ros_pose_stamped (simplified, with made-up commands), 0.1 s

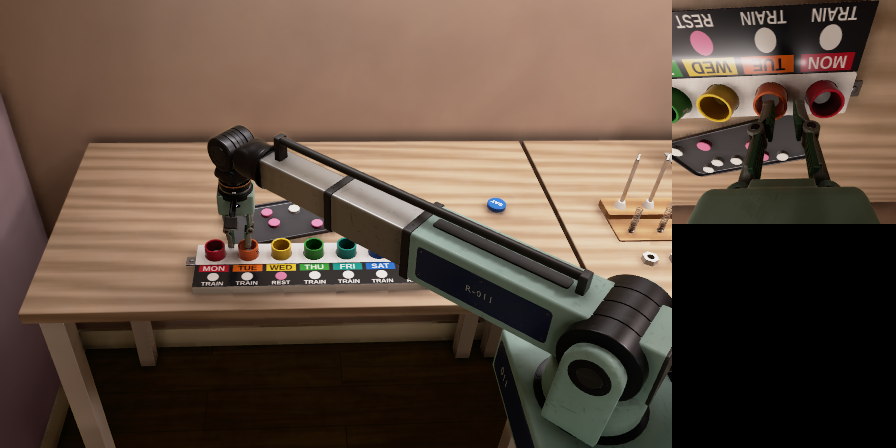R 597 -499 911, 0 0 -100, 100 2 0, 22. Base. Camera 467 568 1842, -5 -77 -64, -100 4 3
pose: {position: {x: 0.5973, y: -0.4993, z: 0.9115}, orientation: {x: 0.701, y: 0.713, z: 0.000, w: 0.001}}
gripper: {position: 0.0221}
base: {forward: 0.0000, left: 0.0000, turn_left: 0.000}

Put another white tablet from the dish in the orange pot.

pose: {position: {x: 0.5951, y: -0.4998, z: 0.8885}, orientation: {x: 0.701, y: 0.713, z: -0.001, w: 0.001}}
base: {forward: -0.0001, left: 0.0000, turn_left: 0.000}
